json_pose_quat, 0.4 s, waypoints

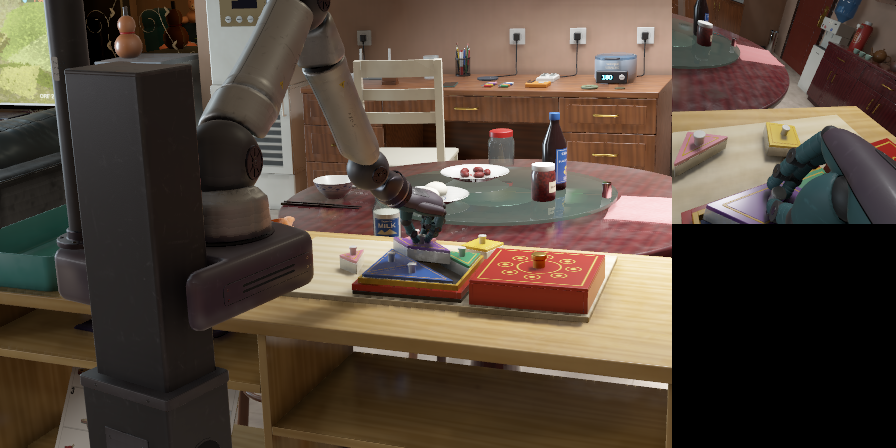R 680 60 85, 32 20 -93, 84 -51 19, 6, tips 15 33 124, 24 54 126, 6 54 126, -10 43 56, -22 42 51. Base. Camera -996 -1000 639, 77 58 -26, 59 -80 -5
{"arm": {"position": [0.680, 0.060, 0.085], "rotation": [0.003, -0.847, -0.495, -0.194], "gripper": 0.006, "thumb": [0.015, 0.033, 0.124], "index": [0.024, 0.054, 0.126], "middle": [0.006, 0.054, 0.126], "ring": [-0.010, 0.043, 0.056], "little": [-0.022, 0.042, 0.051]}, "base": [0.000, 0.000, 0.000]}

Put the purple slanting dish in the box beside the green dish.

{"arm": {"position": [0.682, 0.062, 0.074], "gripper": 0.000, "thumb": [0.018, 0.046, 0.120], "index": [0.022, 0.046, 0.123], "middle": [0.006, 0.050, 0.124], "little": [-0.021, 0.041, 0.052]}}
